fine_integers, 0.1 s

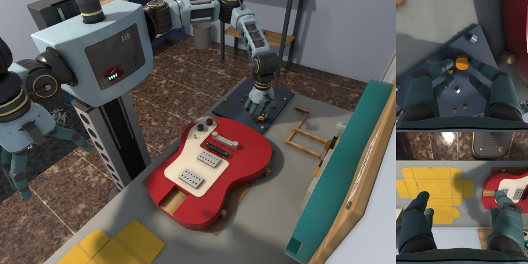R 354 -360 321, 0 0 -100, 0 100 0, 112, tips 19 -66 131, 19 66 131, -19 66 131, -19 -66 131. L 482 287 25, 0 0 -100, -54 -84 0, 29, tips 18 23 131, 19 -23 131, -19 -23 131, -19 22 131. Base. Camera 776 -415 684, -47 53 -71, 80 60 -7
35399,-36042,32100,2,-31402,-18,11170,1858,-6592,13113,1857,6576,13119,-1857,6575,13119,-1857,-6578,13118,48183,28681,2541,30131,-8876,-64,2916,1824,2264,13075,1857,-2272,13065,-1857,-2250,13084,-1857,2208,13082,0,0,0

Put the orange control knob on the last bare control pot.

35408,-36031,32099,1,-31403,-12,11170,1858,-6583,13117,1857,6567,13123,-1857,6567,13123,-1857,-6567,13123,48186,28683,2546,30129,-8874,-63,2234,1824,1864,13075,1857,-1872,13065,-1857,-1850,13084,-1857,1808,13082,22,0,0
